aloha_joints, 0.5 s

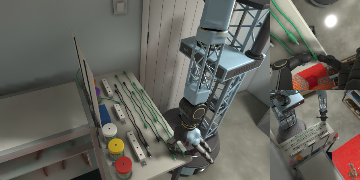R joints -36 47 3 123 44 3 -145, 480 368 857, 7 15 -99, -76 64 4, 16, tips 0 -22 158, 30 125 157, 0 18 160, -30 125 157. Torso joints 625. Camera 910 665 1678, -36 -65 -67, -88 47 1
[-0.632, 0.817, 0.059, 2.147, 0.770, 0.044, -2.537, 0.10, 0.000, -0.022, 0.158, 0.030, 0.125, 0.157, 0.000, 0.018, 0.160, -0.030, 0.125, 0.157, 0.625]

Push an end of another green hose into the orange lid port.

[-0.632, 0.817, 0.059, 2.147, 0.770, 0.045, -2.537, 0.01, 0.000, -0.015, 0.155, 0.030, 0.122, 0.160, 0.000, 0.005, 0.155, -0.030, 0.121, 0.160, 0.625]
